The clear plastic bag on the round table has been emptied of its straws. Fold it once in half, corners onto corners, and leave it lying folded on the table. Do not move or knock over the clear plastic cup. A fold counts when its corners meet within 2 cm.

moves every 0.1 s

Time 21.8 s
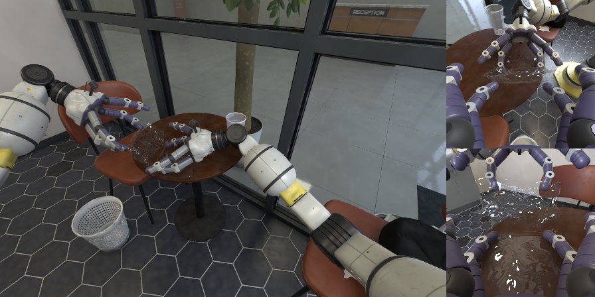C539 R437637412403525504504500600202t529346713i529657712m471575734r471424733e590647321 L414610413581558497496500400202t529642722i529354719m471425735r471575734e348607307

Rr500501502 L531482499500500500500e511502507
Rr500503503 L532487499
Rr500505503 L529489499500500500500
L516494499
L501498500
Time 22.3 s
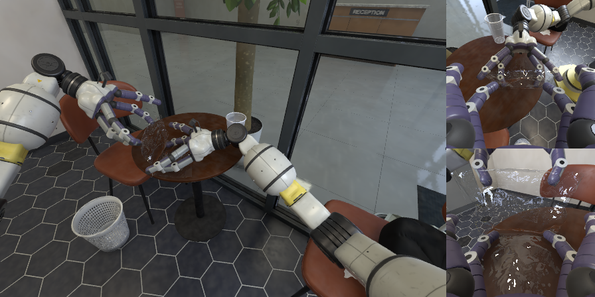C539 R437636412403525503504500600202t529346713i529657712m471576735r471426736e590646321 L427604412580560497497500400202t529642722i529354719m471425735r471575734e352607310

Rr500503500 L482504501
Rr500501498 L468507502
Rr500497498 L462509502
Rr500495497 L462513502
Rr500497498 L470522502
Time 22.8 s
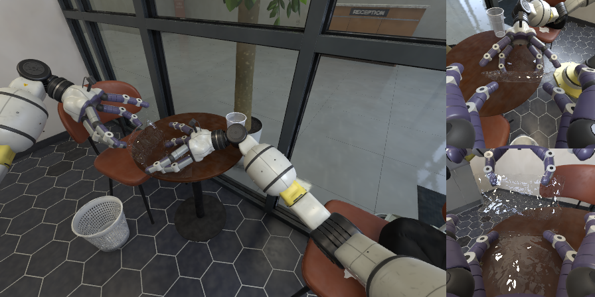C539 R437636412403525504504500600202t529346713i529657712m471576734r471424734e590646321 L411608413581558497496500400202t529642722i529354719m471425735r471575734e348605307

L477531502500500500500
Rr500499501 L483535501
Rr500500502 L488530501500500500500
Rr500504503 L494517501500500500500
Rr500505503 L498507501
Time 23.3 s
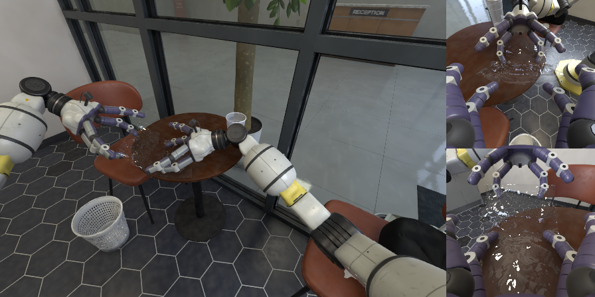C539 R437636412403525504504500600202t529346713i529657712m471576735r471425735e590646321 L404621413583556496496500400202t529642722i529354719m471425735r471575734e346609304

hold
hold
Rr500503500
Rr500500498
Rr500496497 L500500500
Rr500495497 L501505500
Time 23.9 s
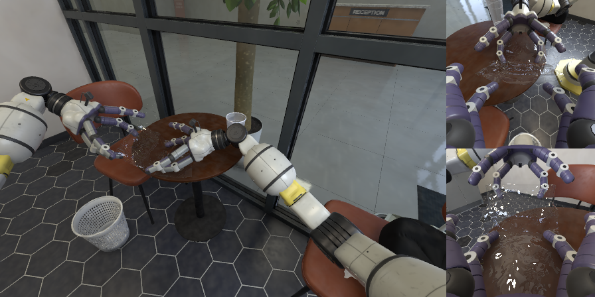C539 R437636412403525504504500600202t529346713i529657712m471576734r471425735e590646321 L404621413582557497496500400202t529642722i529354719m471425735r471575734e346609304

Rr500495497 L504514500
Rr500495499 L508523500
Rr500497501 L511527500
Rr500500502 L515523499e507517497
Rr500505503 L521517499500500501500
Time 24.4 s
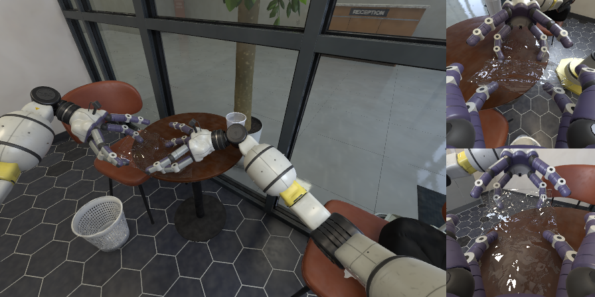C539 R437636412403525504504500600202t529346713i529657712m471575735r471423733e590646321 L408630413582557496496500400202t529642722i529354719m471425735r471575734e347615303

Rr500506503 L524508499
Rr500506503 L522502499500500502500
Rr500504502 L517495499
Rr500503500 L514488500
Rr500501498 L513482500
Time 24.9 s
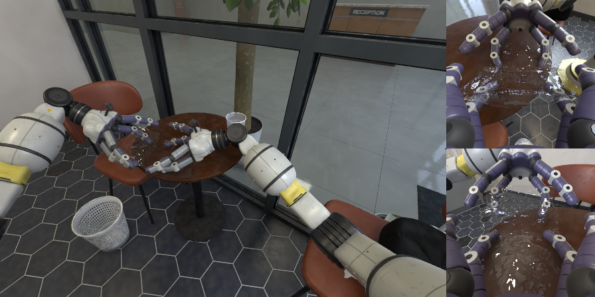C539 R437636412403525503503500600202t529346713i529657712m471577735r471427737e590646321 L419631413581559497496500400202t529642722i529354719m471425735r471575734e350618303

Rr500495497 L514479500
Rr500495497 L517477499500500500500
Rr500498499 L521477499500500501500
L526479499500500502500
Rr500501501 L531481499500501502500
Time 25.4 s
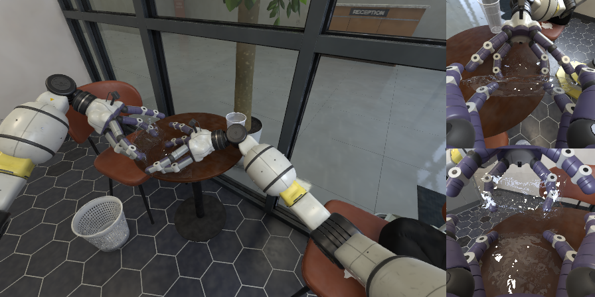C539 R437636412403525504504500600202t529346713i529657712m471576734r471424734e590647321 L429620412579561497496500400202t529642722i529354719m471425735r471575734e352614307

L531488498500501502500
Rr500501502 L527495498500500502500
Rr500501502 L522500499500500502500
Rr500501502 L516501500
L511501500
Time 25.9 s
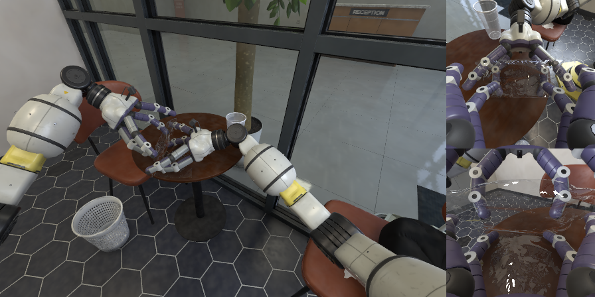C539 R437636412403525504504500600202t529346713i529657712m471576735r471425736e590646321 L442617412576565497496499400202t529642722i529354719m471425735r471575734e357613310

Rr500501500 L504501500e504505500
Rr500500499
Rr500499498
Rr500497497
hold
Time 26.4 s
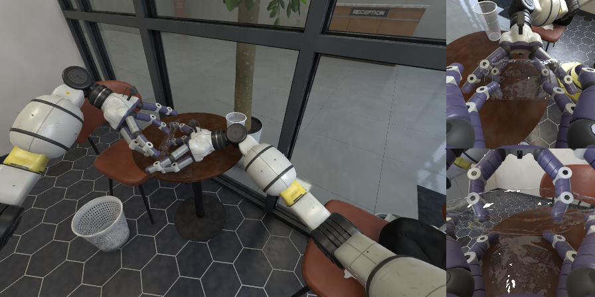C539 R437636412403525504504500600202t529346713i529657712m471576735r471425734e590646321 L443617412577564497496500400202t529642722i529354719m471425735r471575734e358614310

L502501500
Rr500498501 L505503500
Rr500500502 L510505500
Rr500504503 L513507500
Rr500505503 L514507499
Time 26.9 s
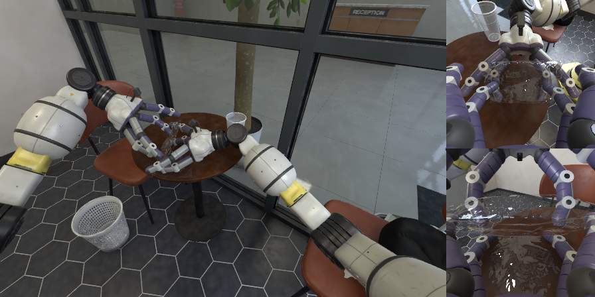C539 R438636412403525504504500600202t529346713i529657712m471576735r471425734e590646321 L447619412577564497496500400202t529642722i529354719m471425735r471575734e359615310

L512506499
R500503500 L509505500
R502499500r500503500 L507504500
R505495500r500501499
R508490500r500499499 L502502500
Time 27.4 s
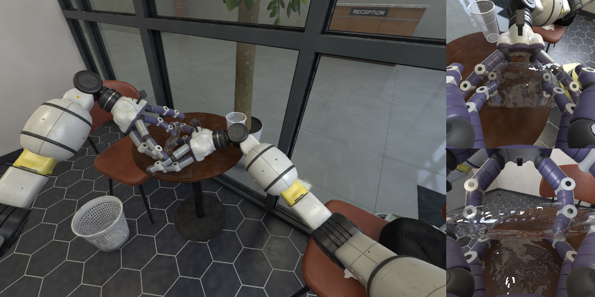C539 R439636412403525504504500600202t529346713i529657712m471576735r471427736e591646321 L451621411577564496496500400202t529642722i529354719m471425735r471575734e361617310

R514490500r500498499 L502502500
R521494499r500498499 L501502500500500501500
R528498499 L501501500
R534499498 L501500500
R540499498500499500500 L501501500
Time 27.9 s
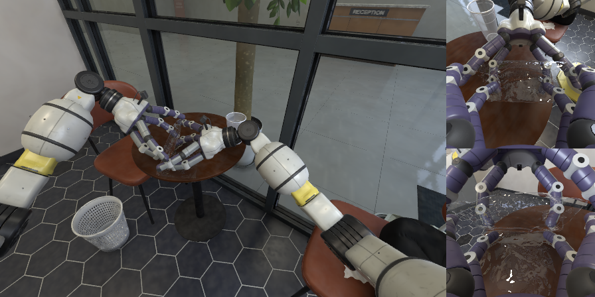C539 R450632412404526505505500600202t529346713i529657712m471576735r471425735e600648320 L451621411576565497496500400202t529642722i529354719m471425735r471575734e361617310

R545500498
R545500498499499499500 L501501500500500501500
R540499498
R537498497500499496500
R531498496499499491500e528484506
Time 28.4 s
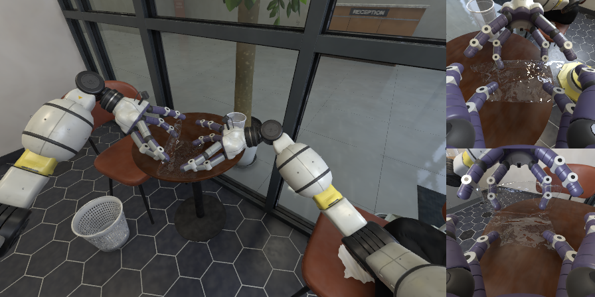C539 R472632411404529505505500600202t529346713i529657712m471576735r471425735e616650316 L452622411575566497496500400202t529642722i529354719m471425735r471575734e361617310

R526494494499499487500e527473514
R521492492499498484500
R517491490499498483500
R513489487499498486500
R510485486499499490500
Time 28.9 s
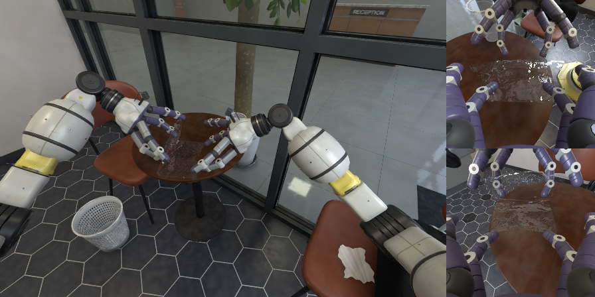C539 R483629406414550505505499600202t529346713i529657712m471576735r471425735e627637323 L452622411576565497496500400202t529642722i529354719m471425735r471575734e361617311

R509482487499499492500
R509478489499498493500
R509474492499498495500
R510470496499499496500 L500500500
R510468498499499497500
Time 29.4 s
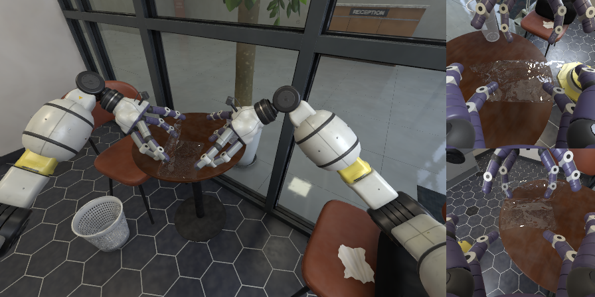C539 R488618401420559505505500600202t529346713i529657712m471576735r471425735e631627328 L452622411576565497496500400202t529642722i529354719m471425735r471575734e361617311

R508470498499499497500
R506476498
R504486499500499499500
hold
hold
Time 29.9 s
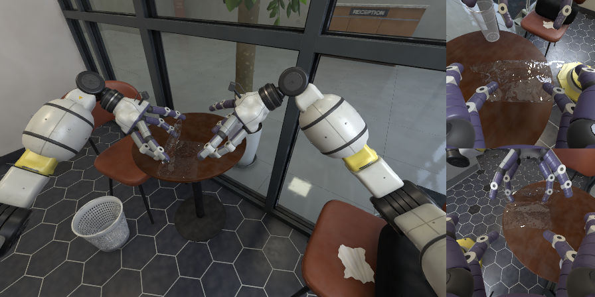C539 R492608400421562504505500600202t529346713i529657712m471576735r471425735e631620331 L452622411575566497496500400202t529642722i529354719m471425735r471575734e361617311

hold
hold
L504503500
L509506499
L516510498
